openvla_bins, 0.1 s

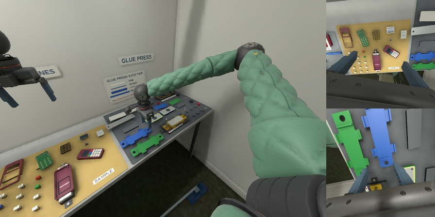R -102 92 658, 0 81 59, -65 -45 62, 60. L -511 -31 431, 0 81 58, 92 -22 31, 110. Base. Camera 551, 0 -81 -59

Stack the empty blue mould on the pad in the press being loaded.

115 137 127 128 128 127 140 128 128 128 128 128 128 255 128 128 128
